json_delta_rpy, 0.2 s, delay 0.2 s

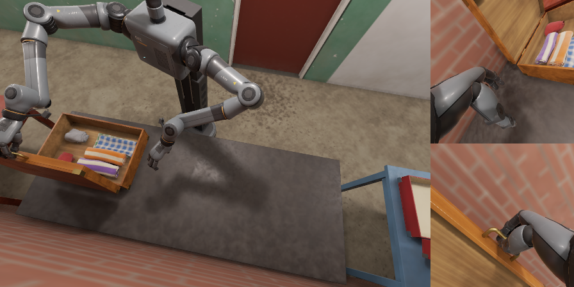R 797 -145 1266, 54 -1 -84, 81 30 51, 0, tips 16 47 121, 24 54 123, 6 55 123, -14 62 120. L 482 237 1035, 4 0 -100, -97 23 -4, 78, tips 17 0 124, 28 -94 125, 6 -94 125, -17 -94 121. Base. Camera 635 623 1999, -35 -18 -92, -52 85 3

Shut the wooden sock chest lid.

{"right": {"position": {"x": -18.0, "y": -6.3, "z": -1.0}, "rotation": {"roll": 0.6, "pitch": -1.6, "yaw": 0.0}}}
